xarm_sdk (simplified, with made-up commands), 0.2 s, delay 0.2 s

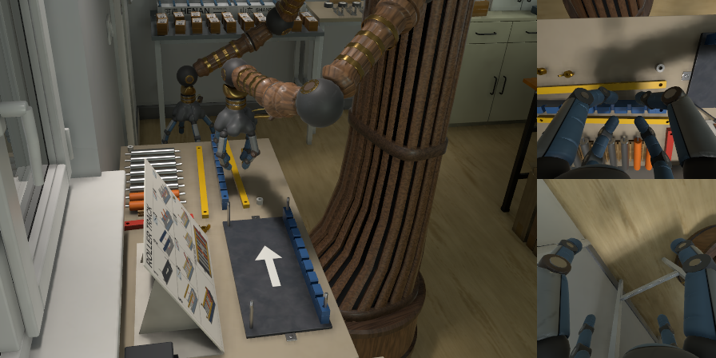R 418 -621 656, 0 0 -100, 0 100 0, 195, tips 0 -110 179, 109 0 179, 0 109 179, -109 0 179. L 473 -18 889, -1 0 -100, -47 88 0, 50, tips 0 35 179, 34 0 179, 0 -35 179, -35 0 179. Base. Camera 1090 1406 1753, -39 -76 -51, -90 44 3
right.set_servo_cartesian([417.7, -621.2, 655.6, 179.9, -0.1, 180.0])
right.set_gripper_position(850)
right.move_thumb(0.0, -109.6, 178.9)
right.move_index(109.4, 0.0, 179.0)
right.move_middle(0.0, 109.4, 179.0)
right.move_ring(-109.4, 0.0, 179.0)
left.set_servo_cartesian([473.0, -18.1, 888.7, 179.7, -0.2, -151.7])
left.set_gripper_position(217)
left.move_thumb(0.0, 34.8, 178.9)
left.move_index(34.5, 0.2, 179.0)
left.move_middle(-0.4, -34.8, 178.9)
left.move_ring(-35.3, -0.4, 178.8)
base.move(0.0, 0.0, 0.0)

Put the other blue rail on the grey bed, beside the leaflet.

right.set_servo_cartesian([417.7, -621.1, 655.4, 180.0, -0.1, 180.0])
left.set_servo_cartesian([483.8, -106.5, 870.7, 180.3, 0.0, -151.6])
left.move_index(35.0, 0.4, 178.2)
left.move_middle(-0.5, -34.7, 178.9)
left.move_ring(-35.2, -0.5, 178.9)
base.move(0.0, 0.1, 0.0)
